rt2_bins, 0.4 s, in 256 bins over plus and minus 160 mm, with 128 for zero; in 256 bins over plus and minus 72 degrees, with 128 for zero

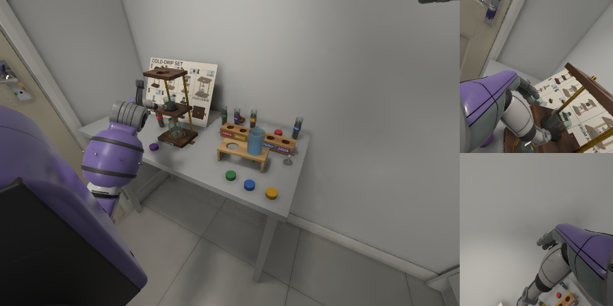R 443 92 484, 44 89 -14, 89 -43 15, 96, tips 15 -12 123, 21 106 124, 4 106 125, -13 107 122. L 455 668 187, 88 28 -38, 30 -95 1, 61, tips 15 -8 125, 23 -86 126, 6 -82 125, -10 -40 66. Base. Camera 180 57 450, 58 52 -63, 66 -75 0

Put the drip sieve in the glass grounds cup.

0 128 128 128 128 128 128 0 128 128 128 128 128 128 128 128 128 128 128 128 128 128 128 128 128 128 64 128 141 126 123 115 125 128 152 90 128 128 128 128 128 128
